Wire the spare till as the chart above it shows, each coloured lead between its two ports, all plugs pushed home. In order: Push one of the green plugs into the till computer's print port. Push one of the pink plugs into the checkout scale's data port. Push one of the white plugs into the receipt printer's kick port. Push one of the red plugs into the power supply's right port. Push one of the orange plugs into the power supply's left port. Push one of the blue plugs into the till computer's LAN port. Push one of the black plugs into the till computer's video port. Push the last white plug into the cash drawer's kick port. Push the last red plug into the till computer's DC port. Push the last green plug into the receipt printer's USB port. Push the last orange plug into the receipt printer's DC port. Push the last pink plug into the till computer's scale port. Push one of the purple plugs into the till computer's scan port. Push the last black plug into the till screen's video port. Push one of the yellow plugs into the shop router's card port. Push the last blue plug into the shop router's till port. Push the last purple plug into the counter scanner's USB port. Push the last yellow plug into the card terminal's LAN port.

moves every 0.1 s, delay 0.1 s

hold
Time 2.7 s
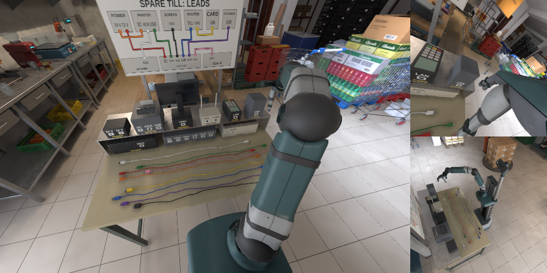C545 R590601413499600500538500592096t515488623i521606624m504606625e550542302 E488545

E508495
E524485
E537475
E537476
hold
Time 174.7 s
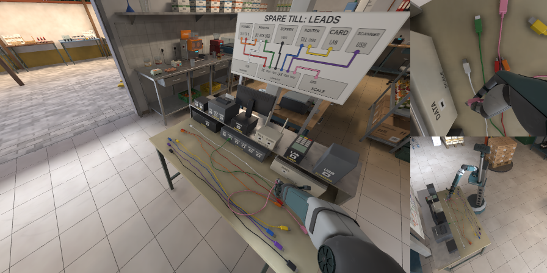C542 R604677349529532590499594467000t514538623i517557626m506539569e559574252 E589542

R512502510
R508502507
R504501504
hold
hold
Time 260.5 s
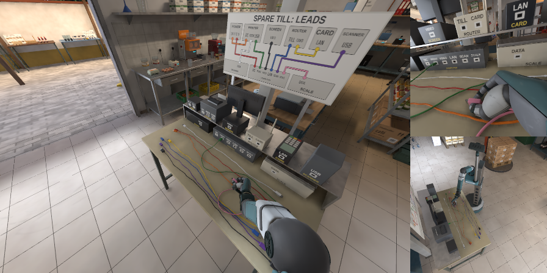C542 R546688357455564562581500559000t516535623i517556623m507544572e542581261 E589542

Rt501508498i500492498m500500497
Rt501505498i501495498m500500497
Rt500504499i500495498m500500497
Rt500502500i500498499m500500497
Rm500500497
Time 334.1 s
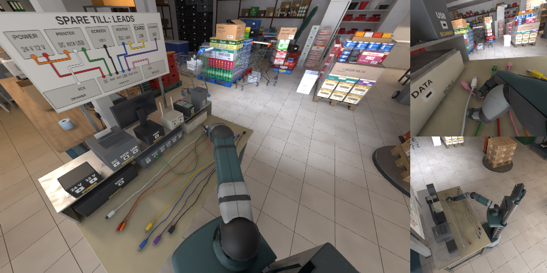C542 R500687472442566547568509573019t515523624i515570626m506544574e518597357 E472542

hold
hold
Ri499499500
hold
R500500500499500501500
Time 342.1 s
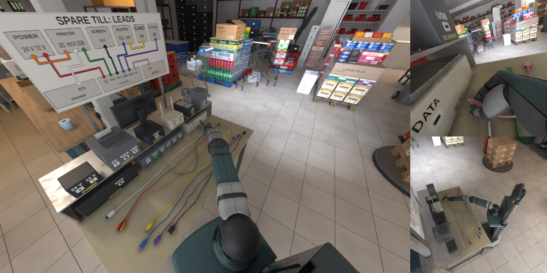C542 R495687489438557554570509571004t515533623i516559624m506543573e516618360 E472542

hold
R498505499499500501500t500499500m500501502
Ri500501500
Rm500501502
hold
Rt500505500i500494500m500501500
hold
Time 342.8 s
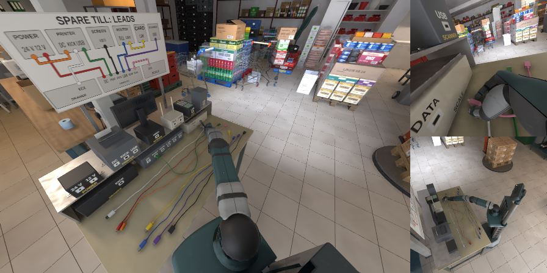C542 R495687488438557554570509571009t515529624i515564626m506543575e516618360 E472542

Rt500505500
Rt500505500i501494500
R498504500t500505500i501494500
Rt501503499i501496499
Rt501506498i501493497m501500497
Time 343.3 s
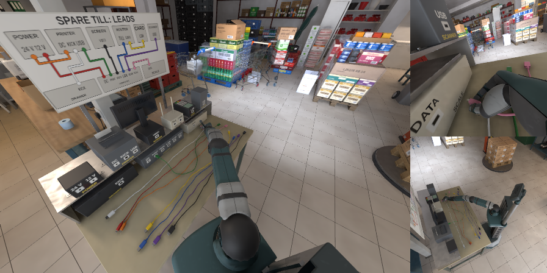C542 R495687488438557553570510571002t515534625i516558627m506544574e516618360 E472542

Rt501506497
Rt500510497i501491497m500500497
Rm500500497
Rt500509498m500500497
hold
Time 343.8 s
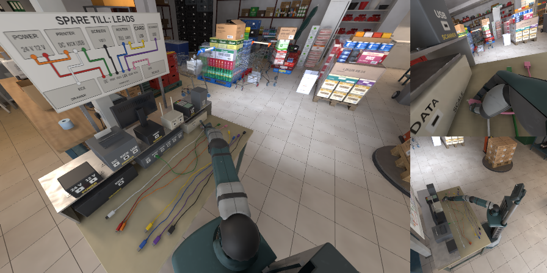C542 R495687488438557553570510571000t515535624i516557626m506544571e516619360 E472542

Rt501508498m500500497
hold
Rm500500497
hold
Rm501500497
R499503499500500500500
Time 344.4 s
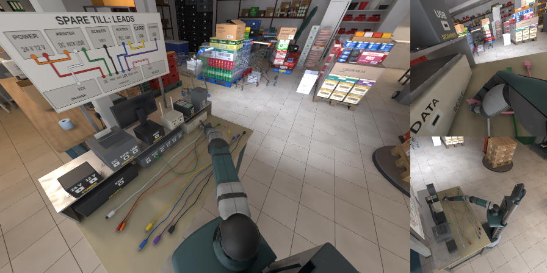C542 R495687488438557553570510571000t515535624i516557626m506544566e516619360 E472542

R499500500502499498500
R499497499503497496500
R495496493503496494500
R492496486502495493500t501506498i501493498m500500501
R489499482500495494500t501506499i501494499m500500502
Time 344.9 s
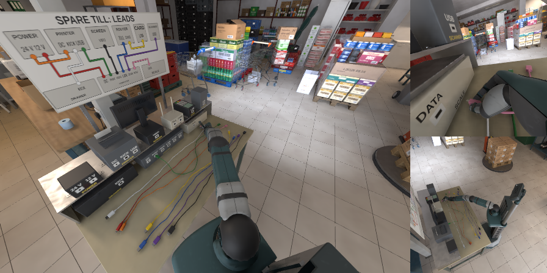C542 R494687486439559553567502574001t515535624i516557626m507544564e516615359 E472542

R489501482498496496500
R491503487498497497500i501493498m500500502
R494503492498498498500
hold
R499502499
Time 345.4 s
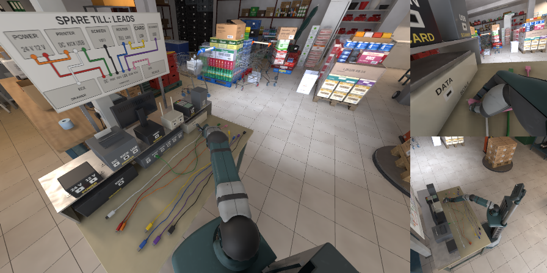C542 R490687479440564548562500578001t515535625i516557626m507544567e514606358 E472542

hold
hold
Rt501505499m500499501
Rt500502499i500497499
Rt500499500i500501500m500501500
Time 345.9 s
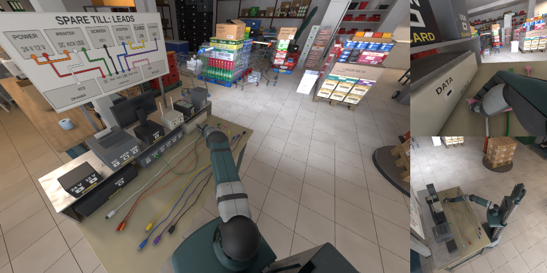C542 R490687479440564548562500578000t516535625i516557626m507544568e514606358 E472542

Rt500498500i500502500m500501499
Rt500496500i500504500
Rt500495500i499506500m500500502
Ri499504499m500498504
Rt500499499i500501499
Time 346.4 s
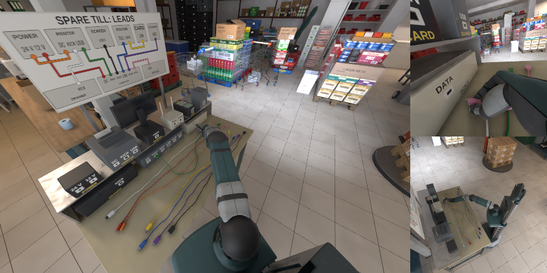C542 R490688479440564548562500578008t515531625i515562626m507545568e514606358 E472542

Rm499499504
Rt500502500
hold
Rm500501502
hold
Rm500500501
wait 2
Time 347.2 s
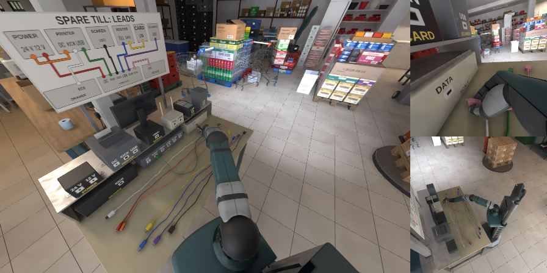C542 R490688479440564548562500578006t515532625i516562625m506544574e514606358 E472542

R500497500494502503500
R500494501487505506500
R500492501485507507500
R501493501485508508500
R503494502486509508500
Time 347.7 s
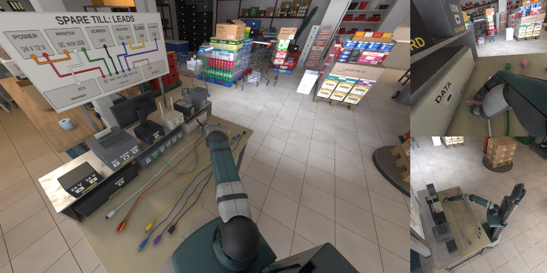C542 R490686479438567541567519572006t515532625i516562625m506543574e514605358 E472542

R504497503488510508500
R504500503491510508500
R504502503493509507500
R503503502496505504500
R502503501
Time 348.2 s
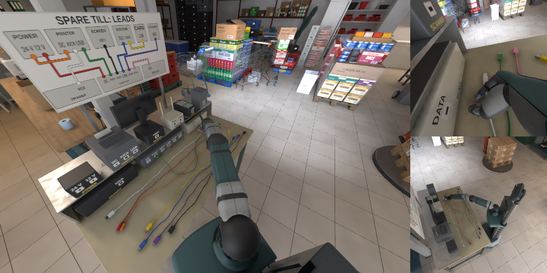C542 R491685481435565540574540554006t515532625i516562625m506543574e514610359 E472542

R501503500
R500502500500500500500
hold
R500501500
hold
hold
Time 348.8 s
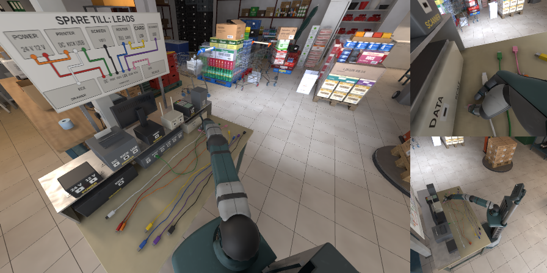C542 R492686481435565540574541554006t516532625i516562625m506543574e514612359 E472542

hold
R500501500t499500499
hold
R499502499501499499500
R498502498501498499500
R497501497501497498500t498500500
R498501497502497498500
R498502498502498498500t498501500
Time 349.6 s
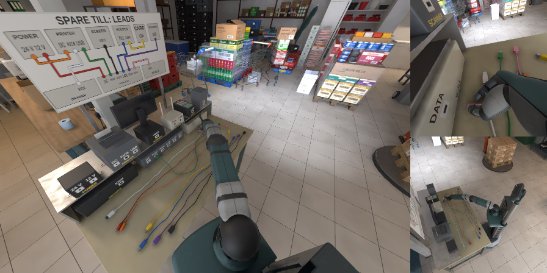C542 R491686480435565539573539556007t516531624i516562625m506543574e514611359 E472542

R498502498501498498500
R499501498501497498500t498502500
R499501499502497497500
R499501499503496497500
R499500498502497497500t500502500
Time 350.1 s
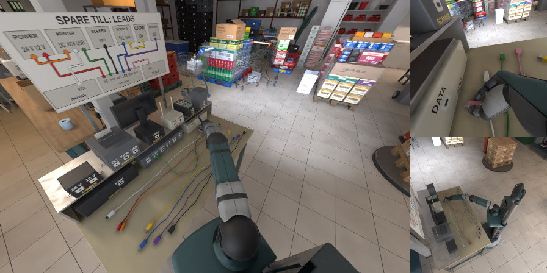C542 R490687479436567538572534561007t514531624i516562625m506543574e514609359 E472542

R499500499501498499500
Rt500502500
Ri499499500
R500500500500500500500
Rt501502500
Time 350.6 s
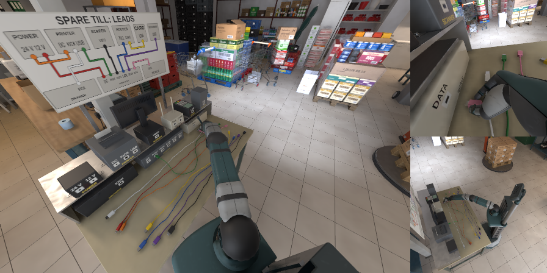C542 R490687478436567538570531564006t514532625i516562625m506543574e514608358 E472542

hold
hold
Rt501505499i501496499m500500499
Ri501495499m500500497
Rt501505499
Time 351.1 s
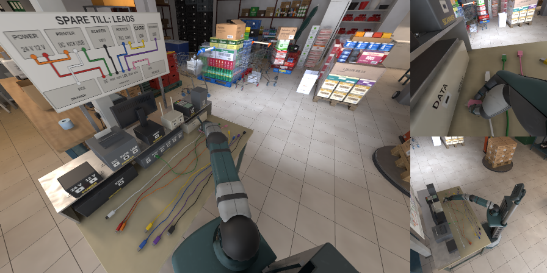C542 R490687478436567538570531564005t515532625i515562626m506543574e514608358 E472542

Rm500500497
R500500500502498498500m500500497
R499501499504495496500
R498501498506493494500
R498501498507493494500
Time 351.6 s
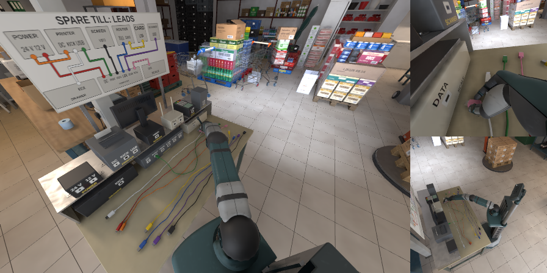C542 R490687478437568537569527567005t515533625i516561626m506544570e514607358 E472542

R498502498507493494500
R498502498507494494500
R498502498507494494500
R498501498507495495500
R498501498506496495500
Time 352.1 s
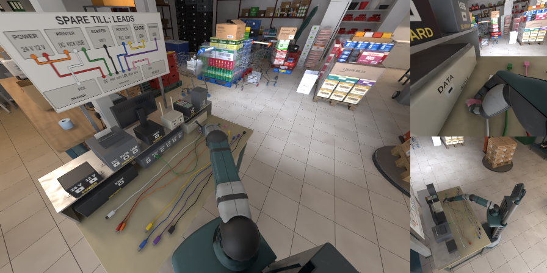C542 R489688477440570539563510577005t515533625i516561626m506544569e513604358 E472542

R498501498505496496500t499505498m500500499
R498501499504497497500
hold
R499501500500500500500
hold
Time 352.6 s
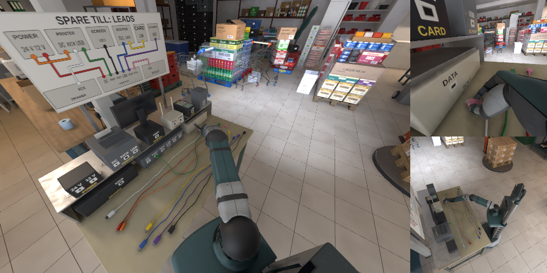C542 R488688477443571541558500581004t515533624i516562626m506544568e513604358 E472542

hold
hold
Rt499507498i501492497
R500501500501501501500t500511497i502488496m500501498
R501503500504503505500t500512497i502488496m500500497
R502504500507506510500m500500497
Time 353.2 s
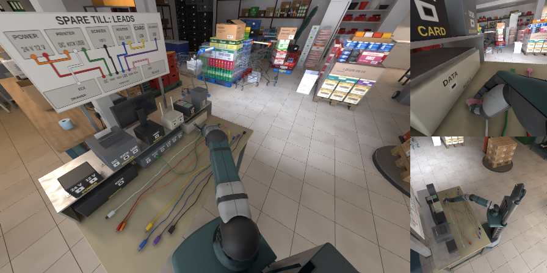C542 R488688477442570542559500581004t515534624i516561625m506544568e513604358 E472542

R502505500509507512500m500500497
R502505500511506513500
R502506500511505513500
R502505500510505512500m500501499
R501504500507503508500
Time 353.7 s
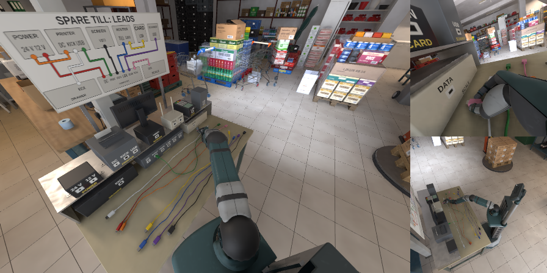C542 R489688477435549558567500575004t515534624i516561625m506544564e513607358 E472542

hold
hold
hold
Rt500514495i502485495
Rt500523491i503478491
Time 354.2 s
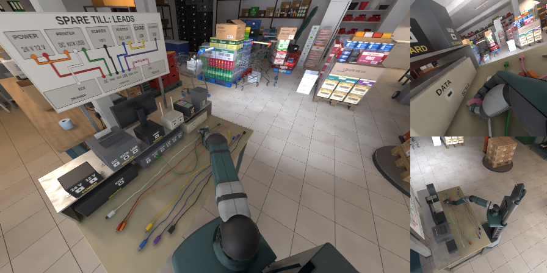C542 R489689477433541562568500573004t515534624i516561625m506545563e513610359 E472542

Rt501526489i504474489
Rt501527489
R501502500
hold
Rm499497503
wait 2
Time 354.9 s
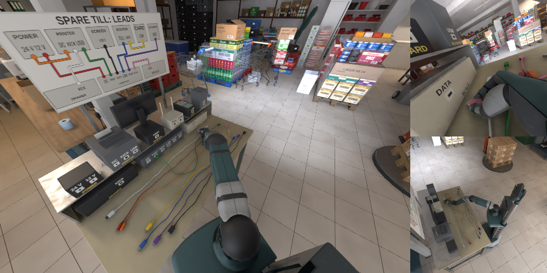C542 R489688477433541563568500573003t515534624i516560625m506544564e513610359 E472542

Rm500497503
hold
Rm500498503
Rm500498503
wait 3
R502498499
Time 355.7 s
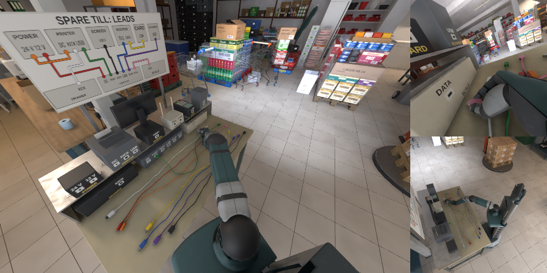C542 R489688477433540563568500573000t515534624i516560625m506538570e513610359 E472542

R503493498
R504487498499500499500
R504484498498500497500
R503483498495499495500
R502484498493498492500
